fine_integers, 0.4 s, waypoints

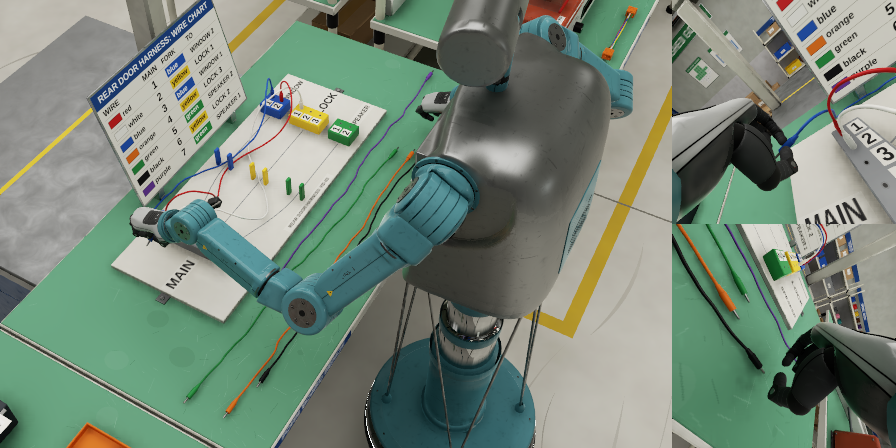R 275 -371 33, 6 -36 -93, 100 5 4, 5, tips 18 32 106, 18 62 108, 7 43 74. L 629 315 96, 25 -6 -97, -96 -10 -25, 0, tips 18 -36 106, 19 -55 108, 7 -45 63. Base. Camera -252 1070 1443, 32 -56 -77, -87 -49 -1
27538,-37102,3250,19594,20356,-3238,537,1803,3213,10628,1822,6181,10795,668,4318,7401,62903,31542,9631,-22177,20168,-3505,0,1758,-3567,10595,1863,-5534,10788,664,-4491,6328,0,0,0

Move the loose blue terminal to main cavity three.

27553,-37117,3240,19596,20358,-3239,552,1795,3221,10627,1745,6144,10741,667,4322,7416,62778,29102,11472,-23539,19441,-7638,27,1829,-4019,10387,1944,-5072,10552,664,-4501,6333,8,-3,0
